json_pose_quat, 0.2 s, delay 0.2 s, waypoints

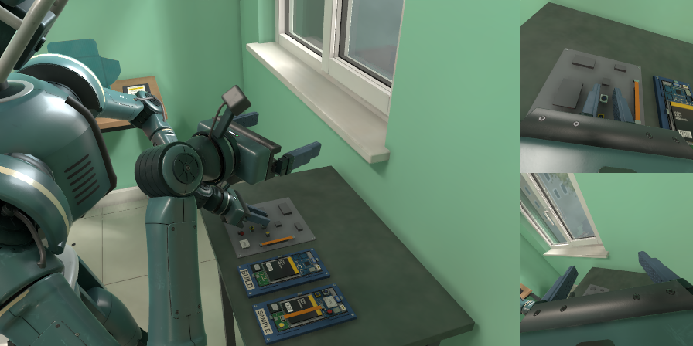R 436 -111 470, 78 60 -16, 59 -80 -12, 110. L 473 245 39, 81 9 -58, 12 -99 0, 23. Base. Camera 299 -669 757, 15 84 -53, 98 -20 -3
{"right": {"position": [0.436, -0.111, 0.470], "rotation": [0.245, -0.735, -0.204, -0.599], "gripper": 0.110}, "left": {"position": [0.473, 0.245, 0.039], "rotation": [0.027, -0.887, -0.051, -0.458], "gripper": 0.023}, "base": [0.000, 0.000, 0.000]}

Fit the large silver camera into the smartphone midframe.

{"right": {"position": [0.435, -0.111, 0.470]}, "left": {"position": [0.472, 0.246, 0.035], "rotation": [0.028, -0.887, -0.051, -0.458]}, "base": [0.001, 0.000, 0.000]}
